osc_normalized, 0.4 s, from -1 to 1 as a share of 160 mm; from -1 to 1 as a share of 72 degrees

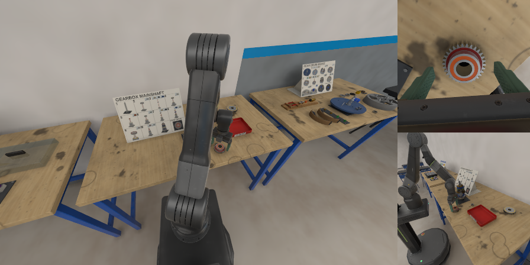R 422 -220 47, 1 0 -100, -65 -76 0, 94. Camera -88 -13 688, 70 -10 -70, -14 -99 0

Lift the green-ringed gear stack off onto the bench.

[-0.032, 0.263, 0.328, -0.080, -0.080, -0.075, -0.71]
